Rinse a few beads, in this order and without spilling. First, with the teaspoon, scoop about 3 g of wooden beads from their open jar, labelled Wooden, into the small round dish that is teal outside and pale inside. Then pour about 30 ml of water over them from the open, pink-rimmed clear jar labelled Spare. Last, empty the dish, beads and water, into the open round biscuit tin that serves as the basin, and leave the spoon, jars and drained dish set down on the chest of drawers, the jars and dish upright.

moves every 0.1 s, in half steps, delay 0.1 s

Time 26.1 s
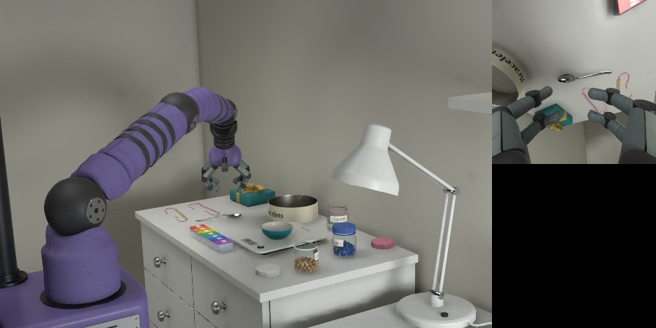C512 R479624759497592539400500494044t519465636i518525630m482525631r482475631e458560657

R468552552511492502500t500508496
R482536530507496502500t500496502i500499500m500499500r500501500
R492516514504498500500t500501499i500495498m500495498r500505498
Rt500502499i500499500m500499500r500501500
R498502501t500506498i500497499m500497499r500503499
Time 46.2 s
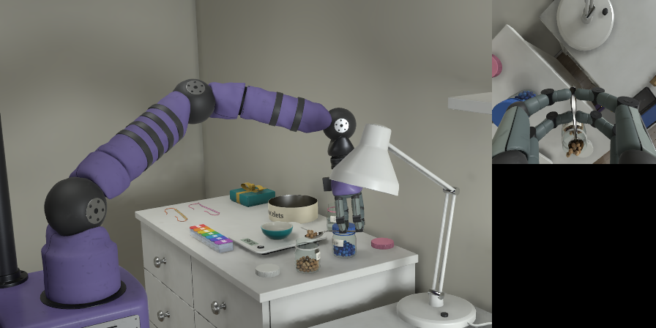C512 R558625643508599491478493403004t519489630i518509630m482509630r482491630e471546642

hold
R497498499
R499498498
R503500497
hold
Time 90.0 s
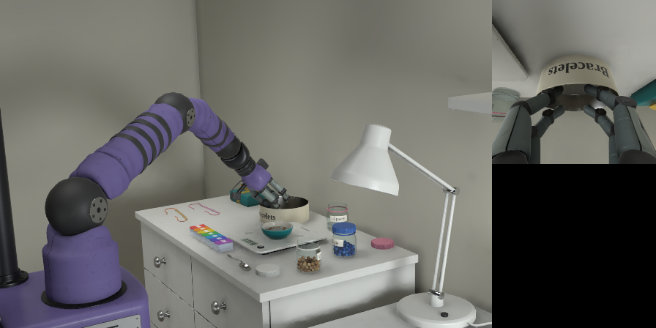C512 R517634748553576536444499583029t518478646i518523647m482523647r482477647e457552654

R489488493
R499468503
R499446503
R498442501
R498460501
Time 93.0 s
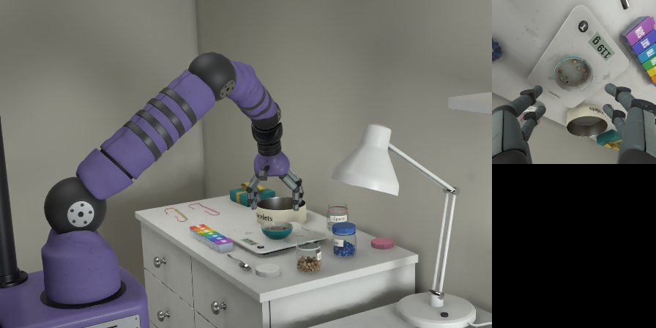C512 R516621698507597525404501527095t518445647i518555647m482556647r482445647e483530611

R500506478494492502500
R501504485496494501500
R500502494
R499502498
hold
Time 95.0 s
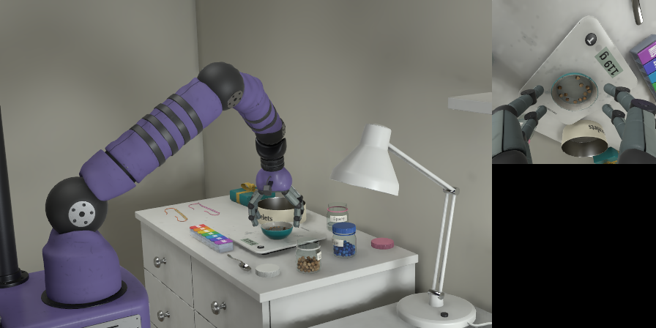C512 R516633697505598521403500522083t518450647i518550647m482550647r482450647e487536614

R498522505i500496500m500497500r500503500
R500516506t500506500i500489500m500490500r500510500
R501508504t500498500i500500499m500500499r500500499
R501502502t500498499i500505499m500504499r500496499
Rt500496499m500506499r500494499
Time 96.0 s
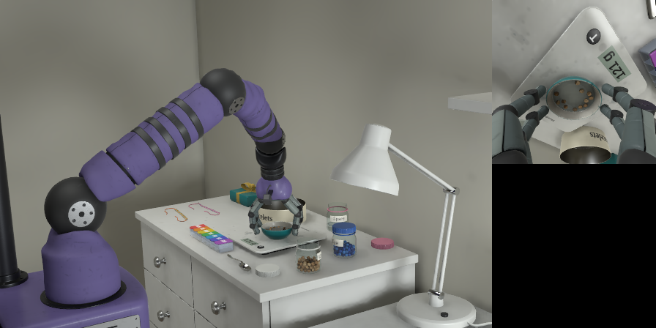C512 R516637699505598522402500522076t518454646i518547646m482546647r482453646e487538615

Ri500494500m500495500r500506500
Ri500495500m500501500r500505500
R499498496t500497500i500499500m500499500r500501500
Rt500501500i500494500m500493500r500507500
R502500499500500500500t500504500i500490500m500488499r500511500
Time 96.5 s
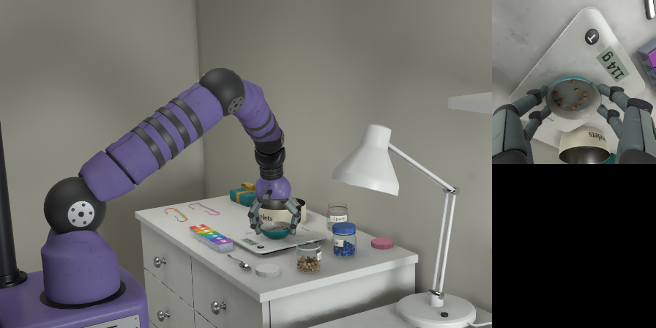C512 R516637699505598522402500522073t518454647i518543646m482543647r482456646e487538615

R502500499
R502500499
hold
hold
hold
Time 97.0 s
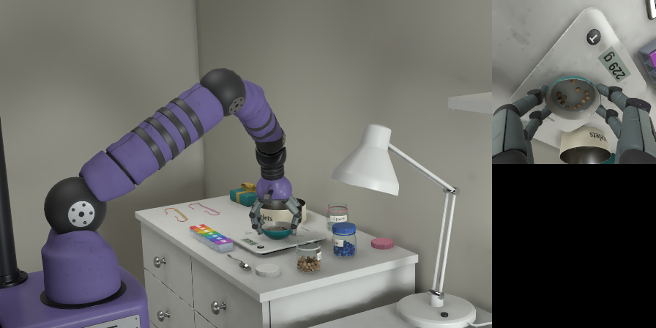C512 R516637698505598521402500522070t518455647i518541647m482542646r482456647e487538615

hold
hold
R496500500
R496502500
R499502503i500493499
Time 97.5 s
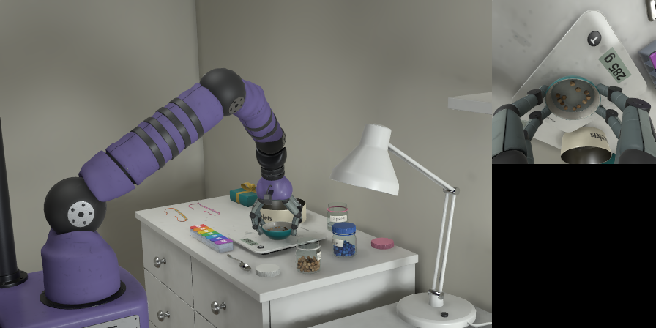C512 R516637698505598522402500522070t518455647i518541647m482541646r482456647e487538615

R497502503m500492499
R497500503r500511499
Rr500510499
Rr500511499
hold
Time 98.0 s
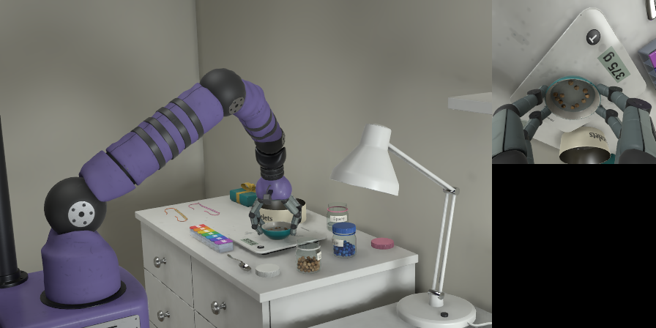C512 R516637699505598521402500522070t518455647i518541646m482541646r482456647e487538615

hold
R497500499
R497500499
R504500499
R506500498
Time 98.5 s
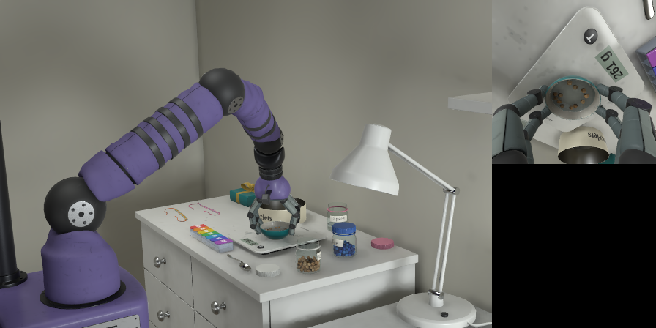C512 R515637699505598521402500522070t518455647i518541646m482541646r482456647e487538616

Ri500493500m500492500
hold
hold
Rm500491499
hold
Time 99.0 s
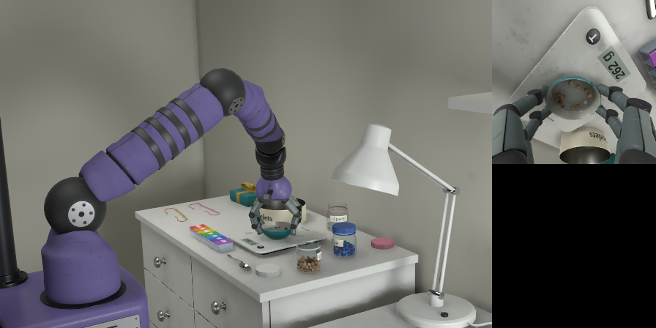C512 R516637699505598521402500522070t518455647i518542646m482542647r482456646e487538615

hold
hold
hold
hold
hold
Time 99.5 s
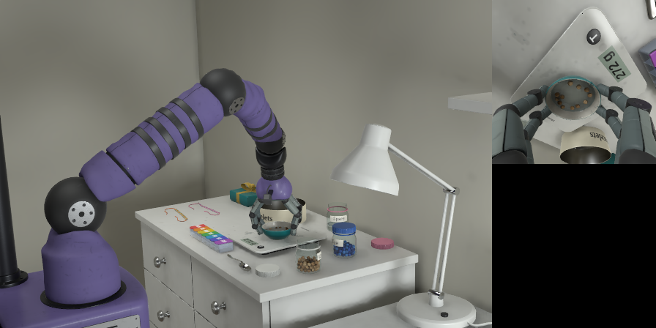C512 R516637699505598521402500522070t518455647i518542646m482542647r482456646e487538616

hold
hold
hold
R496502501
hold
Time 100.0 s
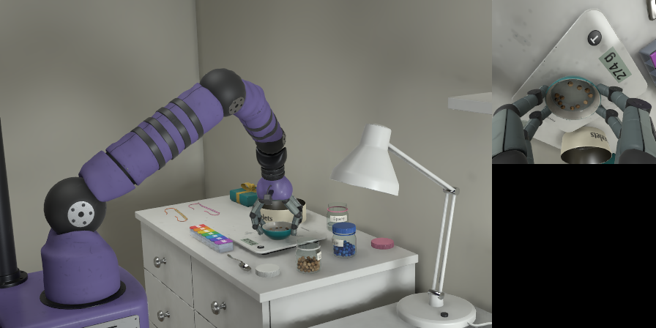C512 R516637698505598521402500522070t518455647i518541646m482541647r482456646e487538615

R497500503
hold
hold
hold
hold
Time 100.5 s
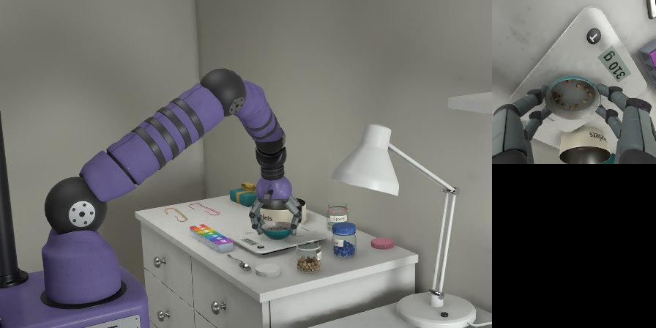C512 R516637699505598521402500522070t518455647i518541646m482541646r482456646e487538616

hold
R501502497
hold
R503500497
hold
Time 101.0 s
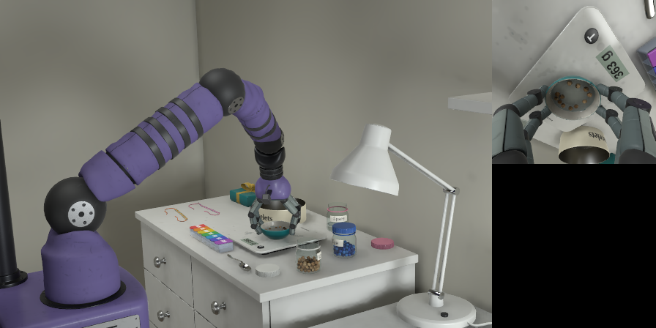C512 R516637699505598521402500522070t518455647i518541646m482541646r482456646e487538616

hold
R501496497
R500488500
R498478501
R496470501
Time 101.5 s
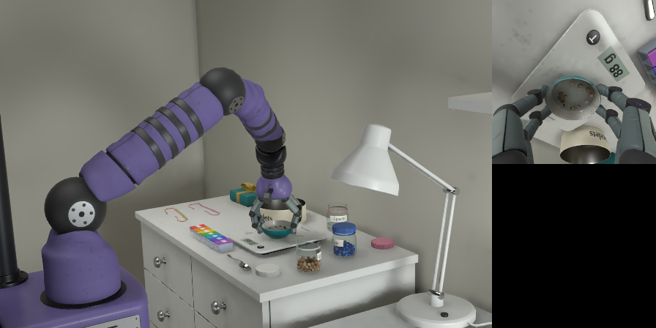C512 R516635699505598522402500522070t518455647i518541646m482541646r482456646e487537615

R498468501
R500472500
R500480500
R500488500
hold
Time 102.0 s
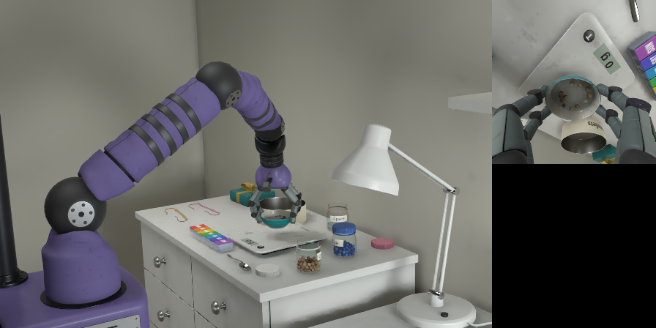C512 R516628699505598522402500522070t518455647i518541646m482541646r482456646e485534614

hold
hold
hold
hold
R500496496
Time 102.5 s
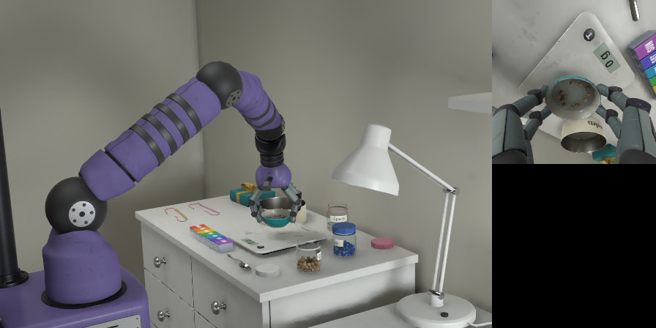C512 R516629699505598522402500522070t518455647i518541646m482541646r482456646e486534614

hold
hold
R500500504
hold
hold
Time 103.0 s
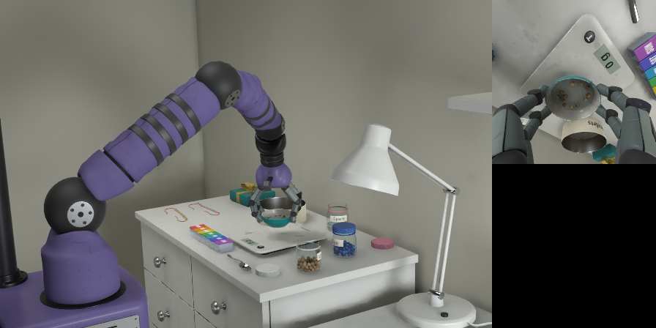C512 R516628698505598522402500522070t518455647i518541646m482541646r482456646e485534613

hold
hold
hold
hold
hold
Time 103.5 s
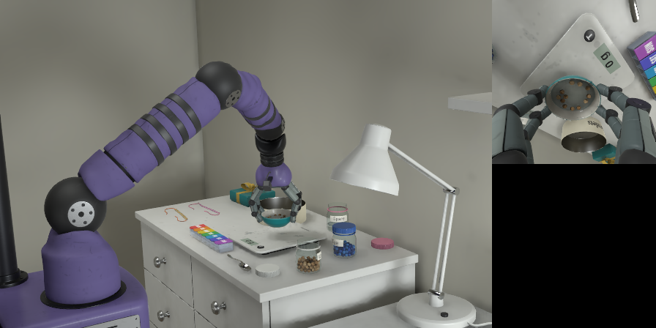C512 R516628699505598522402500522070t518455647i518541646m482541646r482456646e486534614

hold
hold
hold
hold
hold
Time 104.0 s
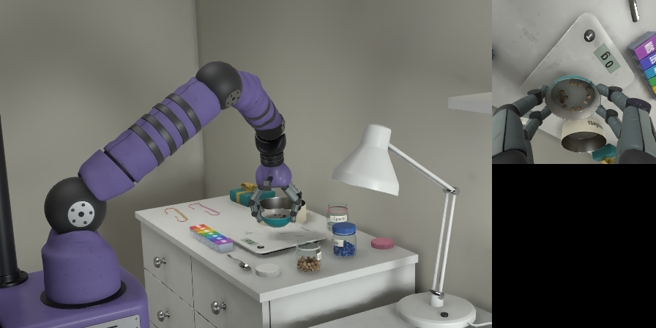C512 R516628699505598522402500522070t518455647i518541646m482541646r482456646e486534614

hold
hold
R499498496
Rm500492500
hold
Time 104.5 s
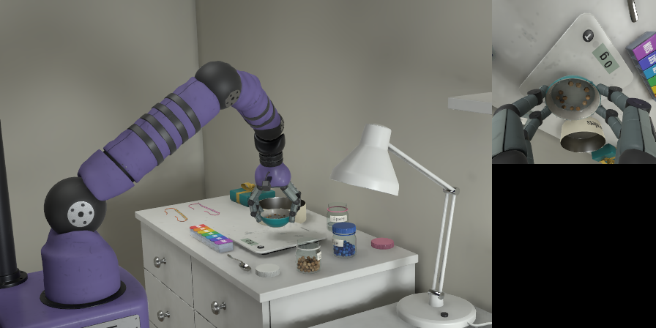C512 R516628699505598522402500522070t518455647i518541646m482541647r482456646e485534614

hold
hold
hold
hold
hold
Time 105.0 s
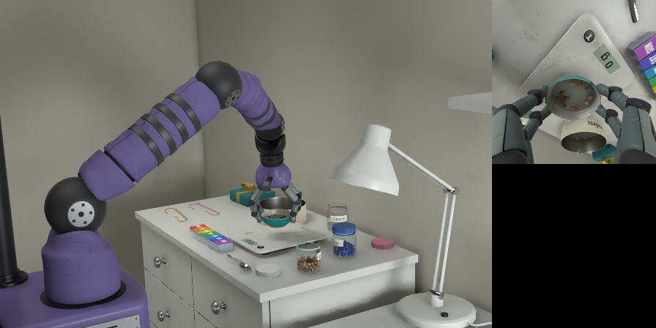C512 R516628698505598522402500522070t518455647i518541646m482542647r482456646e485534614

hold
R500498500
hold
hold
hold
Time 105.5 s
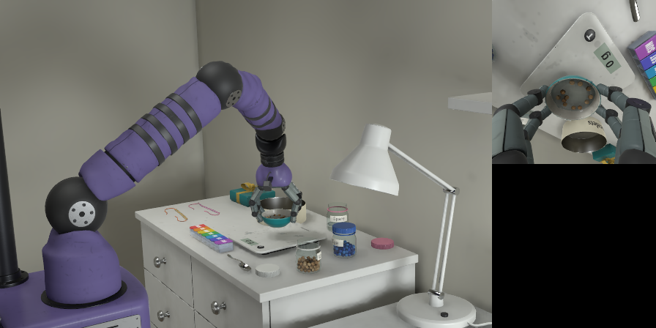C512 R517628698505598522402500522070t518455647i518541646m482542647r482456646e486534614

hold
hold
hold
hold
hold
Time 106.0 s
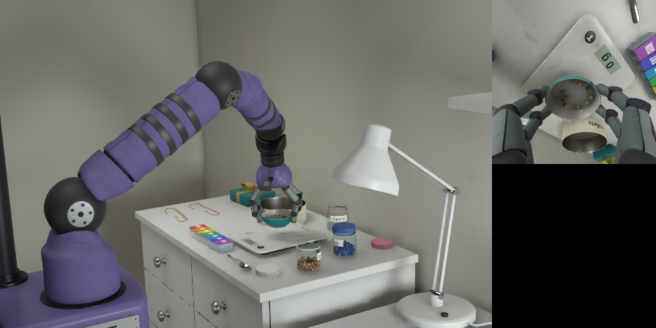C512 R516628698505598522402500522070t518455647i518541646m482542647r482456646e486534613

hold
hold
R497498510
R495494521
R503494535502500499500
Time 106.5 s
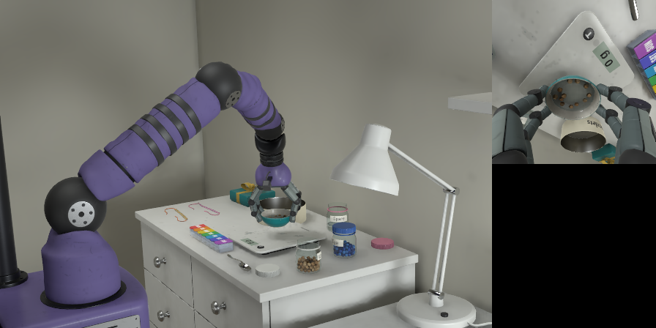C512 R516628702505597522402500521070t518455647i518541646m482542647r482456646e485535615

R507494547
R506492555502500499500
R505492558504500499500
R505492558
R504492556504500499500
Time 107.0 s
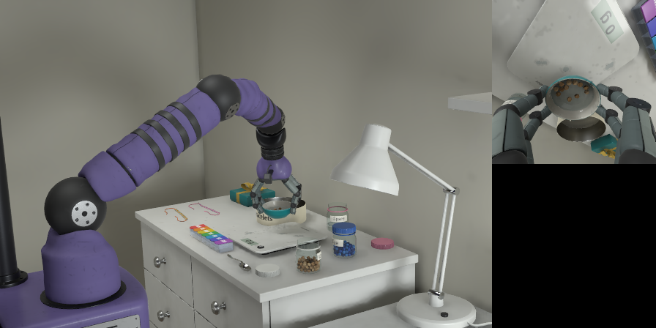C512 R518626716505597524402500522070t518455647i518541646m482542647r482456646e484544627

R501496555506500498500
R503496552507500497500
R501496553507500497500
R502498551508500499500
R502500546510500498500
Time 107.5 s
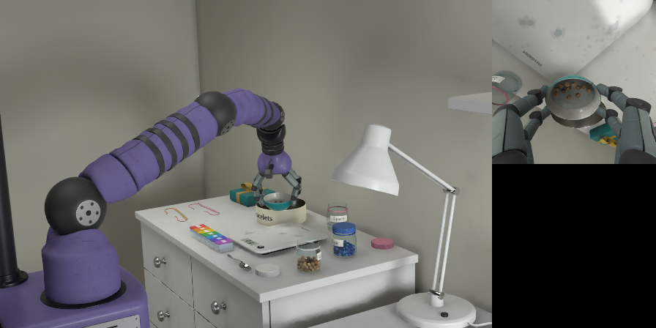C512 R519626732507595530402500522070t518455647i518541646m482542647r482456646e481554637

R504502544512500498500
R504500544511500496500
R501502542509500496500
R502502540512500498500
R503504537516502496500
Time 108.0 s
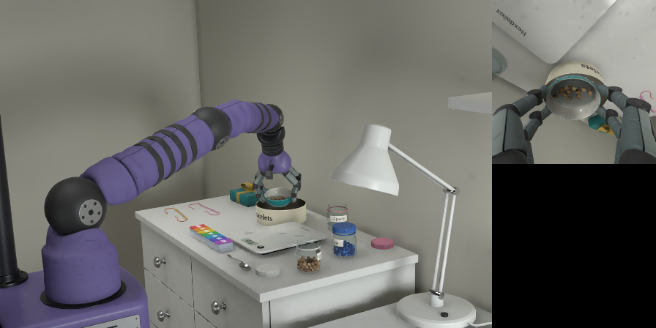C512 R519626744508592539402500521070t518455647i518541646m482542647r482456646e477563644

R503506531518504496500
R500506523521504494500
R503510520525506493500
R502512516528506494500
R497510514529506493500
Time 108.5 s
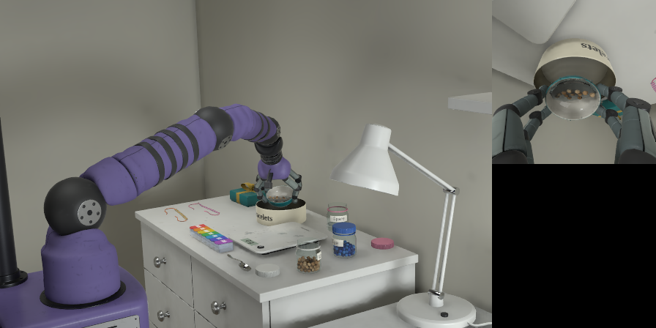C512 R521629751516581557404500526070t518455647i518541646m482542647r482456646e481560640

R500508511531506491500
R500506506531508491500
R500504504529508491500
R499498503529506491500
R498494501531506491500
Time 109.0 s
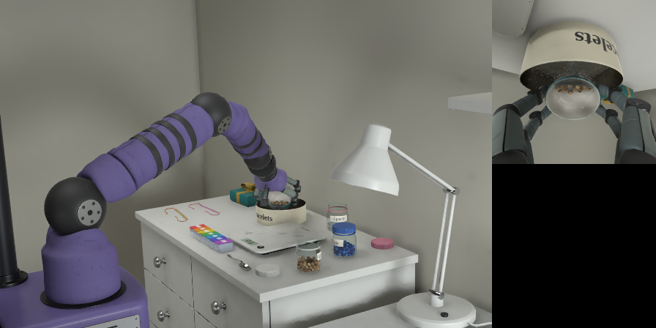C512 R521630753528558577406500533070t518455647i518541646m482541647r482456646e477551640

R500488500530508489500e423476550
R503482503530508489500e430492548
R503478503530508489500e449502536
R504476500529508487500e464508529
R501470504529508485500e472510521
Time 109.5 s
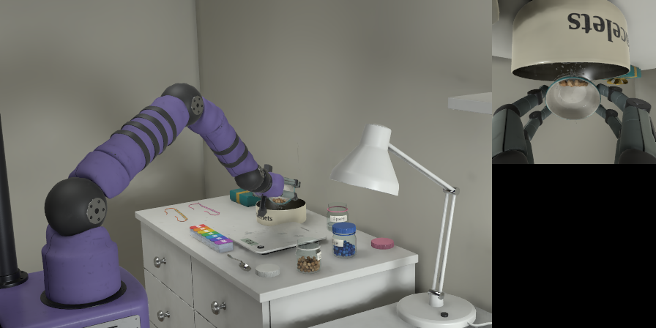C512 R522625754537533587408500539070t518455647i518541646m482541647r482456646e461548650

R501466504529508485500
R501462502529508487500
R501460502527508488500
R501462502529508485500
R499464503529508485500
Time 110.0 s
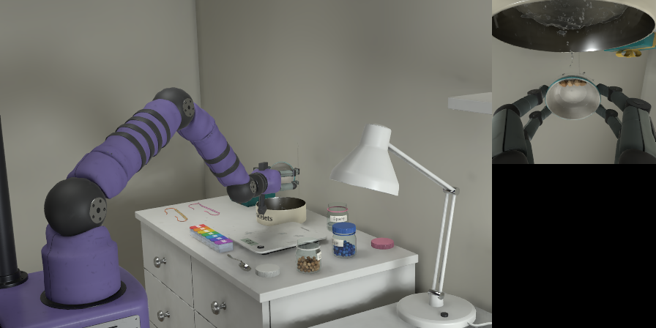C512 R523614755547503588412501547070t518455647i518541646m482541647r482456646e457552654

R498466501529508485500
R498466501529508485500
R501472502527508486500
R502472499526508484500
R501470497528508483500
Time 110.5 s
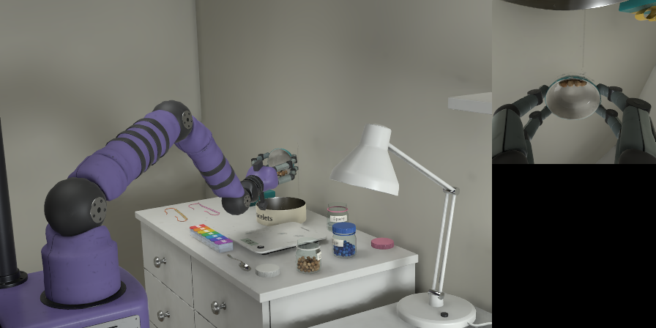C512 R522604755551474582415501553070t518455647i518541646m482541647r482456646e456560658

R502468499528508483500
R501462502526508484500
R501456502525506482500
R501456502523506483500
R501462502518506487500
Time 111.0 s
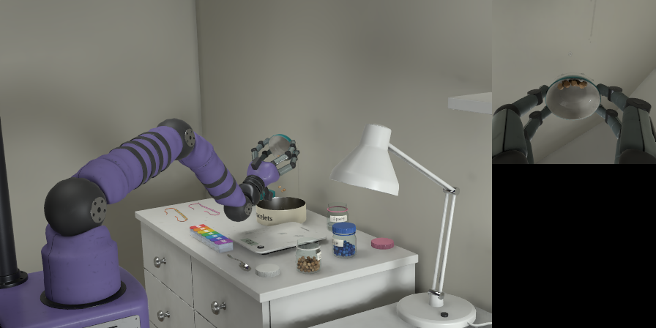C512 R523592755550445567420501560070t518455647i518541646m482541647r482456646e457571660

R497474503514504491500
R499484503509502495500
R500494500
R499494498
hold
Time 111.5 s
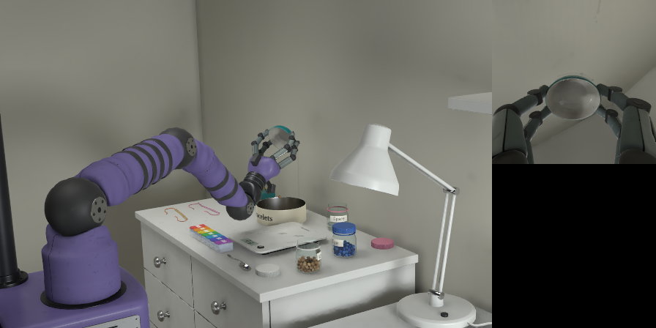C512 R523589755549440563421500561070t518455647i518541646m482541647r482456646e457575661

hold
hold
hold
R499498498
R499500503
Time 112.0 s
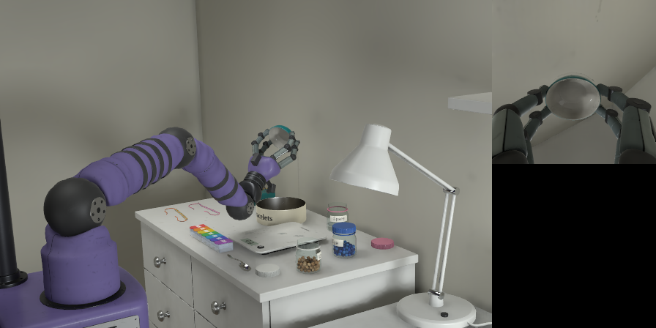C512 R523589755549440563421500561070t518455647i518541646m482541647r482456646e457575660

hold
hold
hold
hold
hold
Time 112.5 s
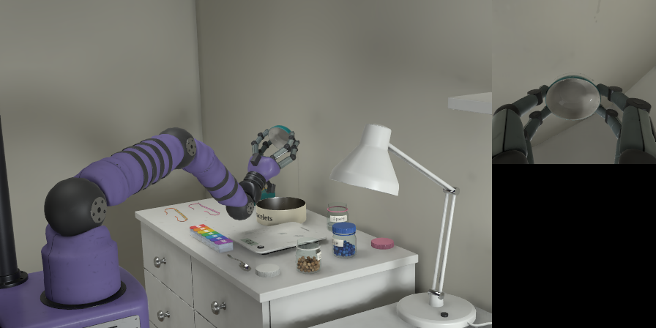C512 R523589755548440564421500561070t518455647i518541646m482541647r482456646e457575661

hold
R499506498497500503500
R500516496491498505500
R497526497483494511500
R497536497477492517500
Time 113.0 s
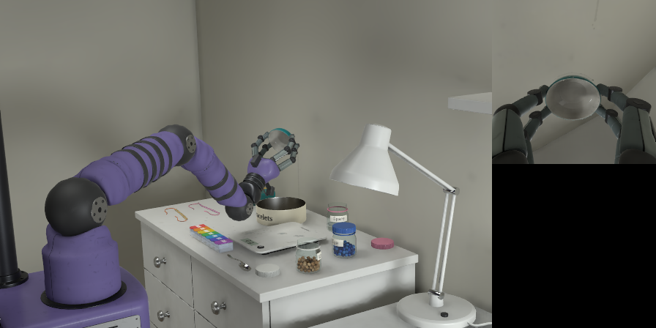C512 R522593755550447569419501559070t518455647i518541646m482541647r482456646e456571660

R499540496471492519500
R502540495469492520500
R503536497469492520500
R504532499468492518500
R501528497470490516500
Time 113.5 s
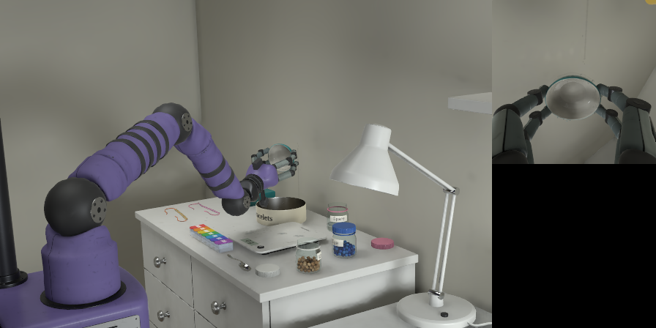C512 R522606755550482585414501551070t518455647i518541646m482541647r482456646e456558657

R498526494470490516500
R497526493468488516500
R497522493467486515500
R496522489468486512500
R494520485468486512500
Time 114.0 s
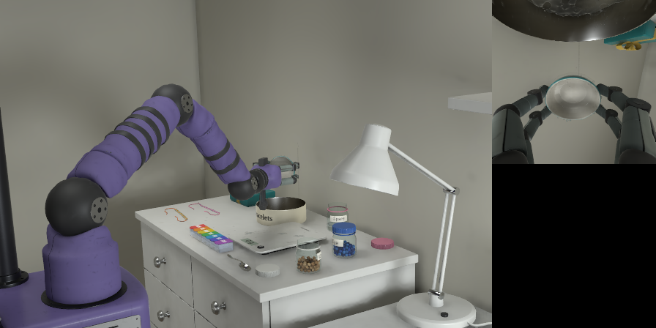C512 R522613753541512590409502541070t518455647i518541646m482541647r482456646e457547651

R495522487468484512500
R494522489468484512500
R490520491469486514500
R488518490469488514500
R484516487468492512500e543484460
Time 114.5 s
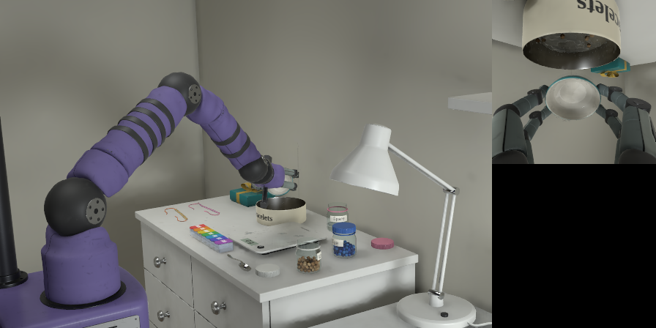C512 R519621750526544586404501528070t518455647i518541646m482541647r482456646e464541643

R480514486468496512500e559492448
R474520488474498510500e579516443
R482510492483502506500e589534435
R489488493489504504500e574534442
R489480493490502502500
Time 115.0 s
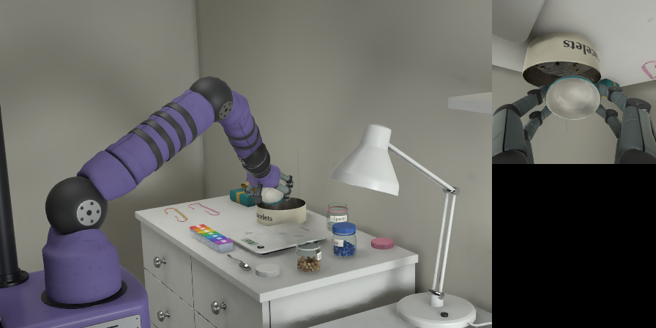C512 R515623747522563575404499529070t518455647i518541646m482541647r482456646e483545629

R482496492485502506500
R472502489478508510500
R461498487470512511500
R453498488468514512500
R451500489468514512500
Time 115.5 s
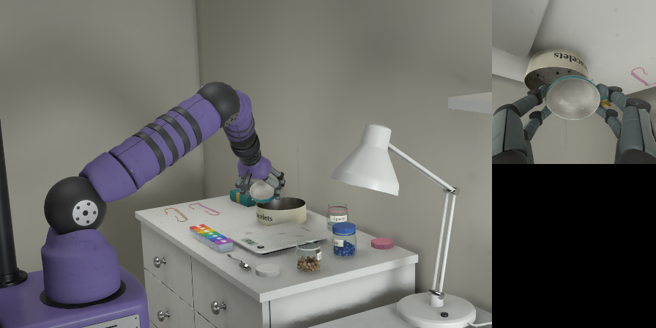C512 R506623743521580557407498538070t518455647i518541646m482541647r482456646e483546630

R455500487468514512500
R452502486468514512500
R447512484473516512500
R444522481476518511500
R444534476478518510500
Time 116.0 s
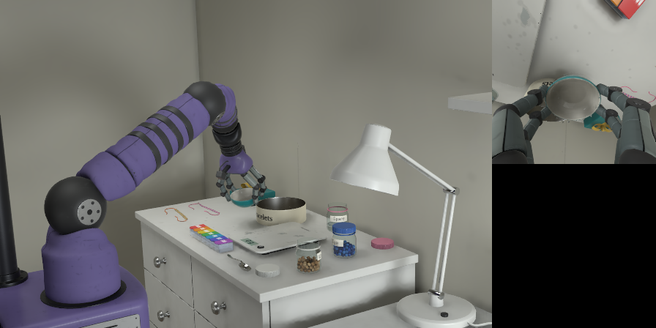C512 R490628737516595527415499553070t518455647i518541646m482541647r482456646e475547639

R448542475482518509500
R460542479488514507500
R473538485493508505500
R489536493497504503500
R496532500
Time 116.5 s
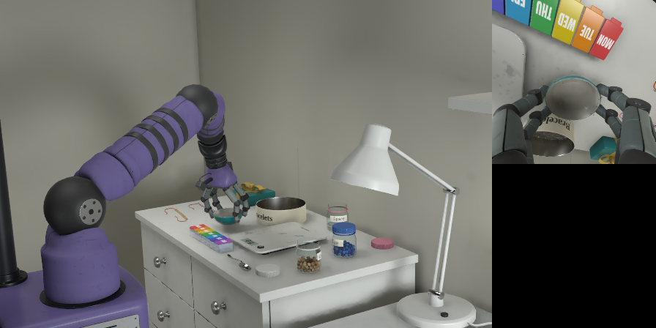C512 R483638733514597518421500561070t518455647i518541646m482541647r482456646e472550643

R496520501
R498512501
hold
hold
R500502500i500494500m500493499r500509499
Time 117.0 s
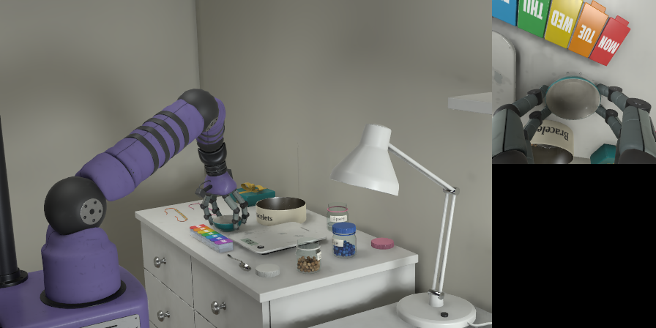C512 R483641733513597518421500561070t518455647i518541646m482542647r482456646e472551644

Rt500501500i500498500m500497500r500504500
Rt500499500i500501500m500501500r500499500
R502502499t500499500r500499500
Rt500498500i500502500m500502500r500499500
R503500497t500498500i500502500m500502500r500498500
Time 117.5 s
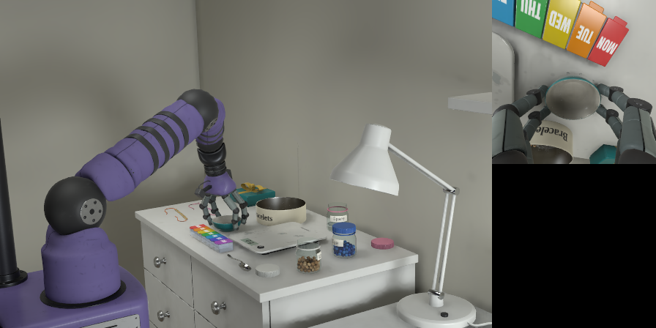C512 R482641733513597518421500561073t518454647i518543646m482543647r482454646e472551644

Rt500497500i500503500m500503500r500497500
Rt500499500i500503500r500498500
hold
Ri500502500m500502500
Ri500503500m500503500r500499500
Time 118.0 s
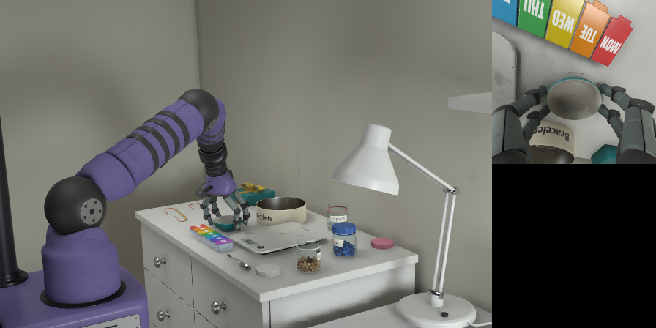C512 R483642733514597518421500561079t518452647i518547646m482546647r482452646e472551644

Rt500494500i500508500m500508500r500494500
Rt500490500i500511500m500511500r500490500
hold
hold
hold
